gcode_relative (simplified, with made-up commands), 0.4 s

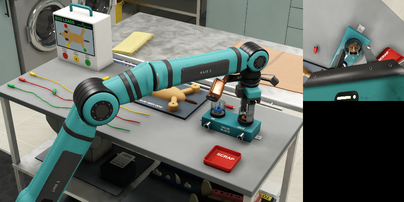R 827 -394 88, 1 0 -100, -65 -76 -1, 54. Camera -486 -1064 988, 66 56 -51, 64 -77 -1

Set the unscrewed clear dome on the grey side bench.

G91 G1 X0.3 Y-0.2 Z4.1 A0.0 B0.1 C0.2 S44.2
